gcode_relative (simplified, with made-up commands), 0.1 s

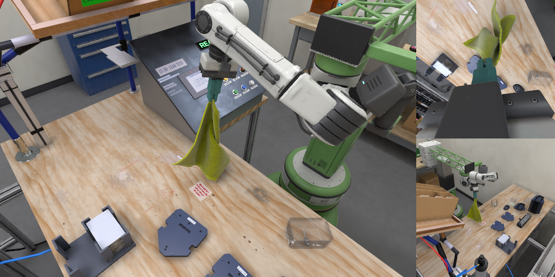R 683 -197 1278, 14 -8 -99, -86 49 -16, 2. Camera 1117 239 1701, -50 -52 -70, -73 69 1

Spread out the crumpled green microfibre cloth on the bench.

G91 G1 X-16.7 Y8.3 Z16.5 A-0.2 B-0.4 C-2.3 S0.1
